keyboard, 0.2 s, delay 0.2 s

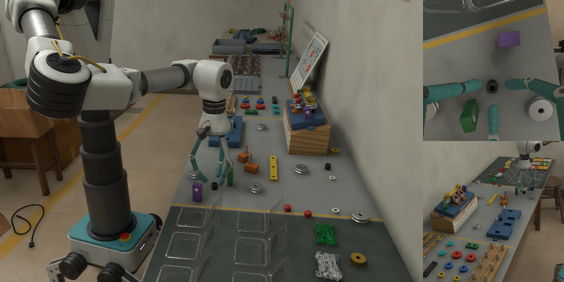R 9 510 841, 0 100 0, -60 0 80, 38, tips 0 -26 200, 22 12 199, -22 13 200. Base. Camera 544, 0 42 91, 100 0 0

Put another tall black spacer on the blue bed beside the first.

> f5 x22 thumb 0 1 -2 index -2 -1 -2 middle 2 -1 -2
